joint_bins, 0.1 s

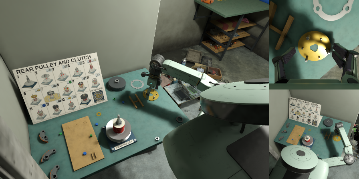R joints 71 97 -83 106 -81 95 2, 684 -143 868, 0 0 -100, 56 -83 0, 110. Torso joints 610. Base. Camera 51 379 1699, 60 -37 -71, -46 -88 7

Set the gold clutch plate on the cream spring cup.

128 127 127 128 127 127 128 233 128 128 128 128
